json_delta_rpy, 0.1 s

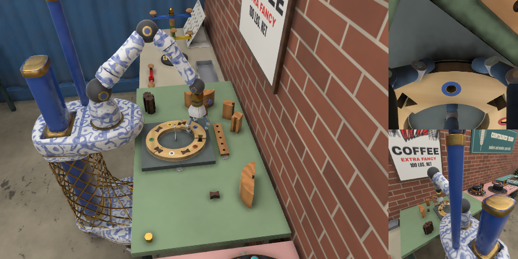R 502 1 50, 0 -1 -100, 8 -100 1, 62, tips 0 -36 145, 30 18 146, -41 22 147. Base. Camera 355 -1145 1068, 8 74 -67, 99 -13 -2

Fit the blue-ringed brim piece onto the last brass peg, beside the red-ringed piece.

{"arm": {"position": {"x": 0.6, "y": 0.6, "z": -2.5}, "grip": 0.33}}
